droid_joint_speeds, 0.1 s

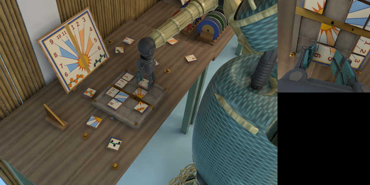R joints 100 39 72 124 -90 -76 -17, 577 -62 64, 0 0 -100, 98 19 0, 56. Torso joints 651. Base. Camera -109 682 1095, 47 -48 -74, -71 -71 0

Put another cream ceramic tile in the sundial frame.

[-0.01, 0.01, -0.05, 0.02, -0.04, 0.04, 0.02, 0.53, -0.016, 0.000, 0.000, 0.00]
